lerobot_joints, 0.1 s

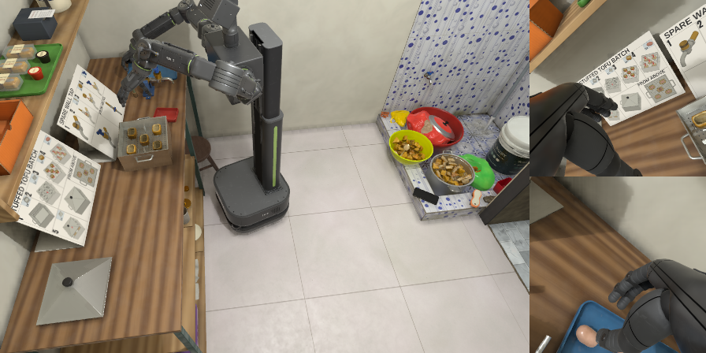R joints 101 92 -120 91 69 -36 35, 463 -568 95, 2 3 -100, 93 -38 1, 31, tips 13 17 104, 20 61 105, 6 61 105, -8 34 56, -18 33 50. L joints 151 39 -122 108 104 -70 62, 487 140 436, 0 0 -100, -100 0 0, 81, tips 13 10 103, 18 -89 104, 3 -90 105, -11 -90 102, -24 -88 86. Torso joints 740. Base. Camera 476 1242 1266, -25 -55 -80, -91 42 0
{"right_j1.pos": 100.9, "right_j2.pos": 91.7, "right_j3.pos": -120.4, "right_j4.pos": 91.4, "right_j5.pos": 69.0, "right_j6.pos": -36.1, "right_j7.pos": 35.4, "right_grip.pos": 38, "right_thumb_x.pos": 12.8, "right_thumb_y.pos": 17.5, "right_thumb_z.pos": 104.3, "right_index_x.pos": 19.8, "right_index_y.pos": 60.8, "right_index_z.pos": 105.4, "right_middle_x.pos": 5.5, "right_middle_y.pos": 61.3, "right_middle_z.pos": 105.2, "right_ring_x.pos": -8.3, "right_ring_y.pos": 33.9, "right_ring_z.pos": 55.6, "right_little_x.pos": -18.0, "right_little_y.pos": 33.3, "right_little_z.pos": 50.0, "left_j1.pos": 151.1, "left_j2.pos": 38.8, "left_j3.pos": -121.8, "left_j4.pos": 108.1, "left_j5.pos": 103.6, "left_j6.pos": -69.6, "left_j7.pos": 61.6, "left_grip.pos": 100, "left_thumb_x.pos": 12.6, "left_thumb_y.pos": 10.3, "left_thumb_z.pos": 103.3, "left_index_x.pos": 17.7, "left_index_y.pos": -89.0, "left_index_z.pos": 104.3, "left_middle_x.pos": 3.3, "left_middle_y.pos": -89.5, "left_middle_z.pos": 105.3, "left_ring_x.pos": -10.5, "left_ring_y.pos": -90.1, "left_ring_z.pos": 102.1, "left_little_x.pos": -23.7, "left_little_y.pos": -87.9, "left_little_z.pos": 85.7, "t1.pos": 740.2, "forward.pos": 0.0, "left.pos": 0.0, "turn_left.pos": 0.0}

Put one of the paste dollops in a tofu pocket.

{"right_j1.pos": 95.8, "right_j2.pos": 88.0, "right_j3.pos": -123.8, "right_j4.pos": 87.4, "right_j5.pos": 64.7, "right_j6.pos": -29.6, "right_j7.pos": 41.7, "right_grip.pos": 38, "right_thumb_x.pos": 12.8, "right_thumb_y.pos": 18.0, "right_thumb_z.pos": 104.3, "right_index_x.pos": 19.6, "right_index_y.pos": 61.6, "right_index_z.pos": 105.1, "right_middle_x.pos": 5.5, "right_middle_y.pos": 61.5, "right_middle_z.pos": 105.2, "right_ring_x.pos": -9.1, "right_ring_y.pos": 33.9, "right_ring_z.pos": 55.5, "right_little_x.pos": -17.6, "right_little_y.pos": 33.5, "right_little_z.pos": 50.1, "left_j1.pos": 151.1, "left_j2.pos": 38.8, "left_j3.pos": -121.8, "left_j4.pos": 108.1, "left_j5.pos": 103.6, "left_j6.pos": -69.6, "left_j7.pos": 61.6, "left_grip.pos": 100, "left_thumb_x.pos": 12.6, "left_thumb_y.pos": 10.3, "left_thumb_z.pos": 103.3, "left_index_x.pos": 17.7, "left_index_y.pos": -89.0, "left_index_z.pos": 104.3, "left_middle_x.pos": 3.3, "left_middle_y.pos": -89.5, "left_middle_z.pos": 105.3, "left_ring_x.pos": -10.5, "left_ring_y.pos": -90.1, "left_ring_z.pos": 102.1, "left_little_x.pos": -23.7, "left_little_y.pos": -87.9, "left_little_z.pos": 85.7, "t1.pos": 740.3, "forward.pos": 0.0, "left.pos": 0.0, "turn_left.pos": 0.0}
